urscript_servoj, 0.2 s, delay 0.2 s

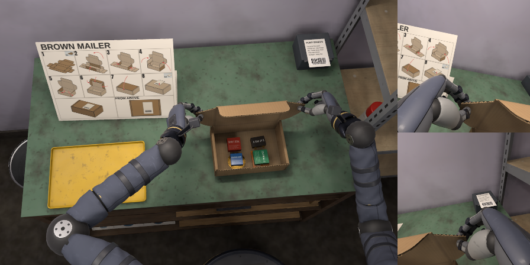R joints 29 19 -9 108 30 -78 58, 622 -162 184, 26 65 -71, 92 -39 -1, 0, tips 15 40 124, 23 52 124, 6 55 125, -10 40 63, -21 40 57. L joints 83 56 -93 110 39 -42 116, 619 157 184, 28 -65 -71, -92 -40 1, 0, tips 15 -39 122, 23 -51 125, 6 -57 124, -10 -40 64, -21 -39 58. Torso joints 681. Base. Camera 145 201 1266, 36 -3 -93, -8 -100 0
servoj([0.5065, 0.3254, -0.1528, 1.8913, 0.5223, -1.3528, 1.0121]) # right
rq_move(255) # right
set_thumb([0.015, 0.040, 0.124]) # right
set_index([0.023, 0.052, 0.124]) # right
set_middle([0.006, 0.055, 0.125]) # right
set_ring([-0.010, 0.040, 0.063]) # right
set_little([-0.021, 0.040, 0.057]) # right
servoj([1.4405, 0.9811, -1.6260, 1.9121, 0.6812, -0.7249, 2.0245]) # left
rq_move(255) # left
set_thumb([0.015, -0.039, 0.122]) # left
set_index([0.023, -0.051, 0.125]) # left
set_middle([0.006, -0.057, 0.124]) # left
set_ring([-0.010, -0.040, 0.064]) # left
set_little([-0.021, -0.039, 0.058]) # left
set_torso([0.681])
set_base([0.000, 0.000, 0.0000])

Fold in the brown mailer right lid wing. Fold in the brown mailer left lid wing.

servoj([0.4825, 0.2695, -0.1852, 1.9648, 0.3039, -1.4091, 1.1754]) # right
set_thumb([0.017, 0.058, 0.116]) # right
set_index([0.022, 0.045, 0.121]) # right
set_middle([0.006, 0.045, 0.121]) # right
set_ring([-0.010, 0.040, 0.060]) # right
set_little([-0.021, 0.040, 0.054]) # right
servoj([1.4290, 0.9377, -1.6144, 1.9856, 0.5339, -0.9528, 2.2684]) # left
set_thumb([0.017, -0.052, 0.117]) # left
set_index([0.021, -0.043, 0.121]) # left
set_middle([0.006, -0.050, 0.121]) # left
set_ring([-0.010, -0.040, 0.059]) # left
set_little([-0.021, -0.040, 0.055]) # left
set_torso([0.679])
set_base([0.000, 0.000, -0.0001])
